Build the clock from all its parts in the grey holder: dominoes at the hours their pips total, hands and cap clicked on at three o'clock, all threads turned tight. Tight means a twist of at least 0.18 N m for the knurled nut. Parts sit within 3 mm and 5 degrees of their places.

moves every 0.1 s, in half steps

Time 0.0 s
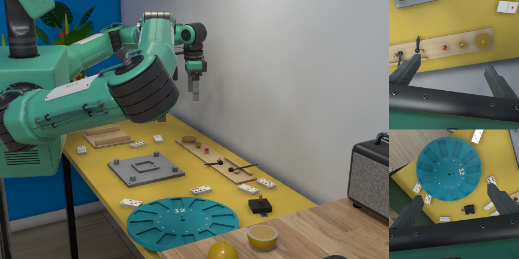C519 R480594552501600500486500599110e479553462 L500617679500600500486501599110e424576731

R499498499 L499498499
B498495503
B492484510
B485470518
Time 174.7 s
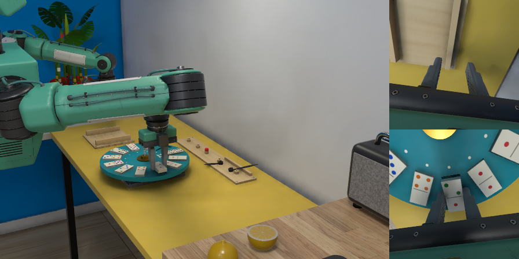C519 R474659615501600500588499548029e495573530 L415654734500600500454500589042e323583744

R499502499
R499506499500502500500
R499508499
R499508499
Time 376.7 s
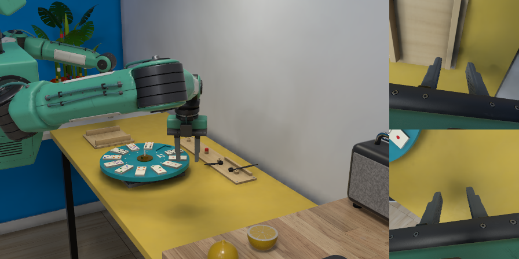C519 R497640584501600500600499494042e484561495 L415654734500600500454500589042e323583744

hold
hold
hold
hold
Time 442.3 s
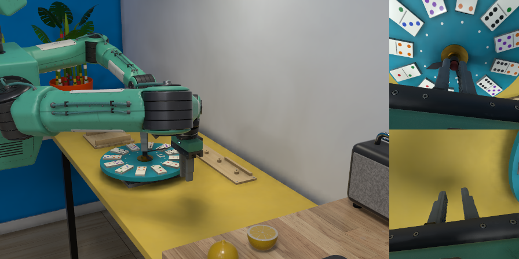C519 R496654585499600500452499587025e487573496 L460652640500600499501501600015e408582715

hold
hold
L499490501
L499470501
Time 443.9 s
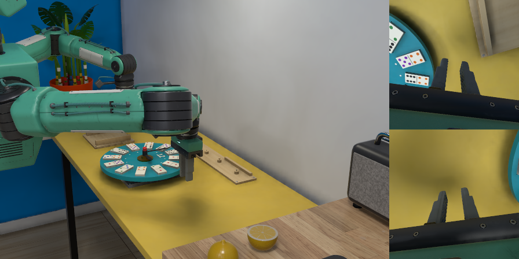C519 R496653585499600500452500587025e487574496 L438646690500600499501501600022e363580741

L469536567e445514514
L477534547503500500500
L485524530
L493510513
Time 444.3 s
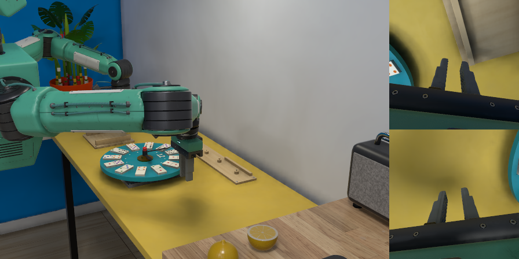C519 R496654585499600500452500587025e487574496 L434653699500600500501500600022e353582743

hold
L499498499
hold
hold
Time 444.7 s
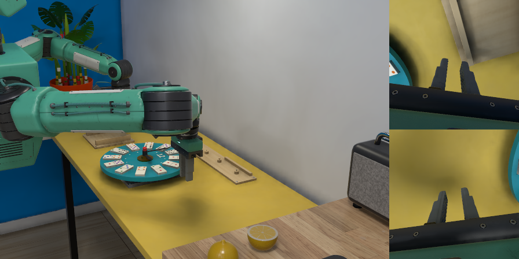C519 R496654585499600500452500587025e487574496 L434653699500600500501500600022e353582743

hold
hold
hold
hold
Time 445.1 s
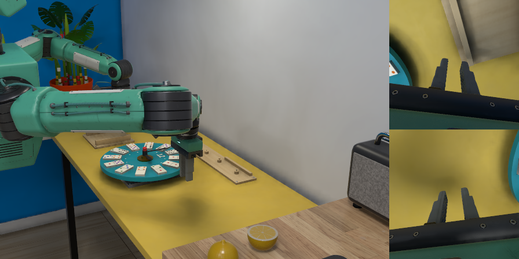C519 R496654585499600500452500587025e487574496 L434653699500600500501500600022e353582743

done
